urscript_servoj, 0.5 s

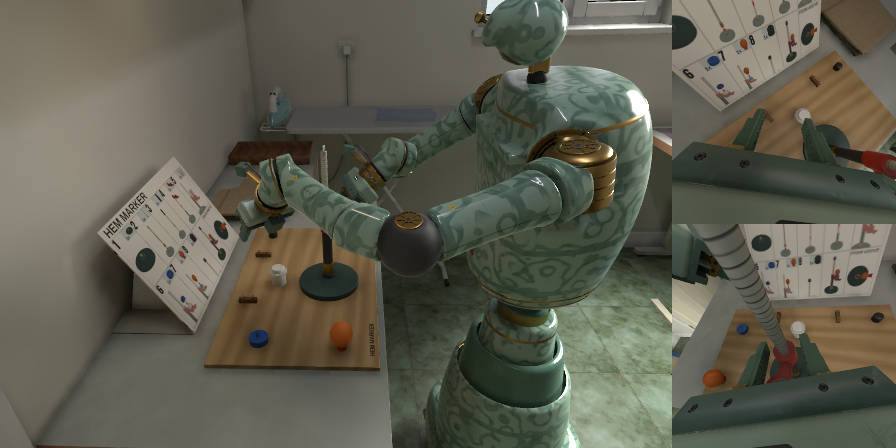R joints 56 17 -66 123 47 -115 -82, 494 -1 209, 78 22 -59, 26 -96 -1, 43. L joints 88 31 -79 81 100 -67 -163, 640 90 216, 39 -46 -80, -76 -65 0, 52. Torso joints 328. Base. Camera 411 940 713, 6 -87 -49, -100 -5 -3
servoj([0.9822, 0.3029, -1.1453, 2.1457, 0.8137, -2.0107, -1.4327]) # right
rq_move(156) # right
servoj([1.5277, 0.5493, -1.3780, 1.4098, 1.7455, -1.1712, -2.8471]) # left
rq_move(133) # left
set_torso([0.328])
set_base([0.000, 0.000, 0.0000])

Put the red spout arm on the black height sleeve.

servoj([0.7578, -0.1602, -0.9892, 1.8364, 0.6281, -2.7159, -0.9485]) # right
servoj([1.5274, 0.5484, -1.3781, 1.4092, 1.7450, -1.1707, -2.8472]) # left
set_base([0.000, 0.000, 0.0003])
